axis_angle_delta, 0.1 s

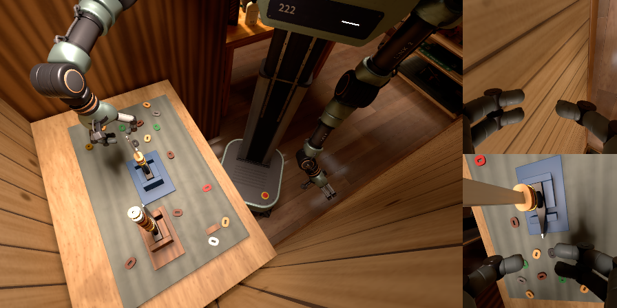R 356 -457 963, -11 17 -98, 60 -78 -20, 32, tips 0 -26 129, 12 23 131, -12 23 131. L 201 331 633, 18 71 -68, -77 -33 -54, 33, tips 0 26 130, 12 -24 131, -12 -24 131. Base. Camera 646 -92 1547, -49 -4 -87, -24 97 9

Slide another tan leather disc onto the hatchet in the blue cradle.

right position: -2.2 -5.6 -2.5; rotation: -0.22 0.22 -0.95 5.2; gripper: 3.4; thumb: 0.0 -0.1 0.0; index: 0.0 0.1 0.0; middle: 0.0 0.1 0.0
left position: 0.0 0.0 0.0; gripper: 3.2; thumb: 0.0 0.0 0.0; index: 0.0 0.0 0.0; middle: 0.0 0.0 0.0
base: 0.0 0.0 0.0
